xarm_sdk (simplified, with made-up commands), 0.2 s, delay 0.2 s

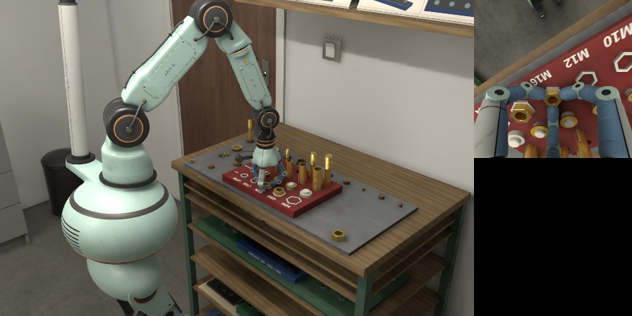R 381 -161 863, 1 -1 -100, 86 50 0, 25, tips 0 -21 132, 17 10 132, -17 10 132. Base. Camera -628 -1214 1681, 58 69 -44, 76 -65 -3
arm.set_servo_cartesian([380.7, -160.7, 862.5, 179.8, 0.5, 120.2])
arm.set_gripper_position(147)
arm.move_thumb(0.0, -21.1, 131.7)
arm.move_index(17.5, 9.8, 131.7)
arm.move_middle(-17.1, 10.1, 131.9)
base.move(0.0, 0.0, 0.0)

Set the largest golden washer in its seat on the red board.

arm.set_servo_cartesian([385.7, -150.6, 893.8, 179.8, 0.5, 120.2])
arm.set_gripper_position(284)
arm.move_thumb(0.0, -32.1, 133.7)
arm.move_index(27.5, 15.8, 132.7)
arm.move_middle(-28.1, 16.1, 132.9)
base.move(0.0, -0.2, 0.0)
